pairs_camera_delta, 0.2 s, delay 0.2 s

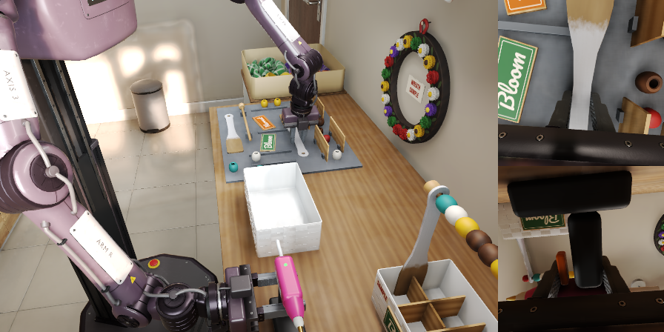R 82 224 647, 99 -11 7, -12 -57 82, 50. L 165 -92 1221, 2 68 74, 99 -11 8, 25. Base. Camera 656, -5 -82 -57

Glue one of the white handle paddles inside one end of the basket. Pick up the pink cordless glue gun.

R: position x=+0 y=-18 z=-9 rotation rx=+0.5 ry=+0.0 rz=+0.0 grip=-2 | L: position x=-2 y=-20 z=-17 rotation rx=-2.2 ry=-0.3 rz=-0.1 grip=-25
